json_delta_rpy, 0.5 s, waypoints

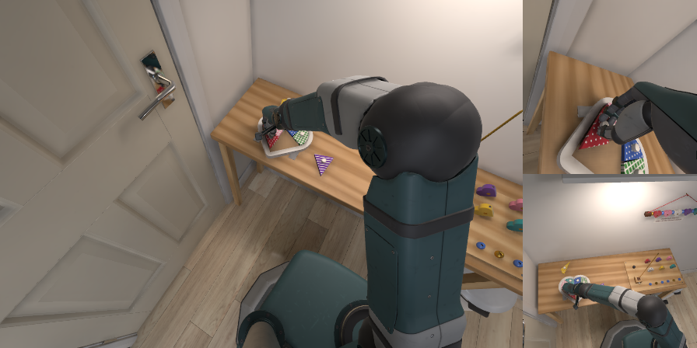R 406 481 48, 1 1 -100, 60 80 1, 7, tips 15 34 125, 24 55 126, 6 58 126. Camera -9 211 689, 37 28 -89, 59 -80 0

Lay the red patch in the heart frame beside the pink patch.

{"arm": {"position": {"x": 2.9, "y": 6.7, "z": -10.0}, "rotation": {"roll": 0.3, "pitch": -0.2, "yaw": 0.2}, "grip": 0.00, "thumb": {"thumb_x": -0.1, "thumb_y": 4.1, "thumb_z": -1.0}, "index": {"index_x": -0.5, "index_y": -2.2, "index_z": -0.7}, "middle": {"middle_x": 0.2, "middle_y": -2.3, "middle_z": -1.1}}}
